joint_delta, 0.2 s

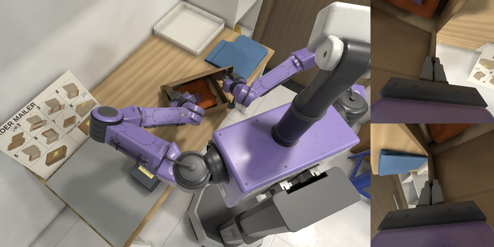R joints 84 37 63 126 -139 -108 157, 498 -113 965, 87 -10 -48, 19 97 14, 8. L joints 94 42 52 129 -143 -100 158, 500 150 964, 87 8 -48, -17 98 -13, 7. Torso joints 822. Base. Camera -90 322 1867, 43 -16 -89, -38 -92 -1

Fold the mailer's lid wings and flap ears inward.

R520509479509482536459498 L503502500500502512494498 B500500500
